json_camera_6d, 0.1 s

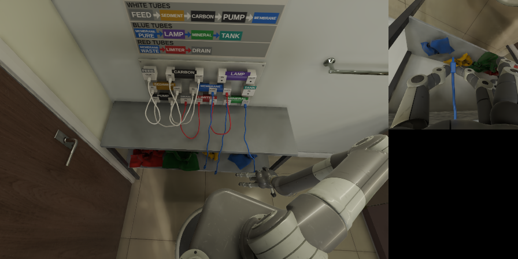R 366 266 1137, -21 1 98, -93 29 -20, 7, tips 0 -17 175, 30 104 172, 0 14 177, -30 106 171. Base. Head 22 60. Camera 1769, 0 -50 -86
{"arm": {"position": [0.366, 0.266, 1.137], "rotation": [0.291, 0.956, 0.049, -0.934, 0.295, -0.202], "gripper": 0.007, "thumb": [0.000, -0.017, 0.175], "index": [0.030, 0.104, 0.172], "middle": [0.000, 0.014, 0.177], "ring": [-0.030, 0.106, 0.171]}, "base": [0.000, 0.000, 0.000], "head": [0.382, 1.044]}

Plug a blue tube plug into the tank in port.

{"arm": {"position": [0.387, 0.248, 1.092], "rotation": [0.395, 0.918, -0.029, -0.889, 0.374, -0.265], "gripper": 0.000, "thumb": [0.000, 0.004, 0.164], "index": [0.030, 0.098, 0.176], "middle": [0.000, -0.020, 0.158], "ring": [-0.030, 0.102, 0.173]}, "base": [0.000, 0.000, 0.000], "head": [0.382, 1.043]}
